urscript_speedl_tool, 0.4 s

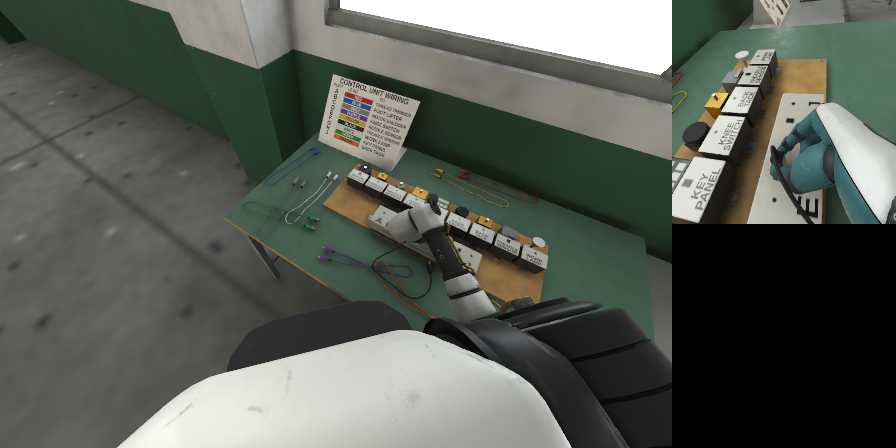R 351 669 378, 38 74 55, 77 7 -63, 2, tips 14 34 125, 16 58 126, 7 45 63, -10 43 56, -22 42 51. Base. Head -12 57. Camera 762, 0 84 54, 100 0 0

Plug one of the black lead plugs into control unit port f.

speedl(in_tool([-0.010, 0.002, 0.008, 0.00, 0.00, 0.00]), a=5)
rq_move(255)
set_thumb([0.002, 0.012, -0.004])
set_index([0.003, -0.013, -0.006])
set_middle([0.000, 0.000, 0.000])
set_ring([0.000, 0.000, 0.000])
set_little([0.000, 0.000, 0.000])
set_base([0.000, 0.000, 0.000])
set_head([0.00, 0.00])
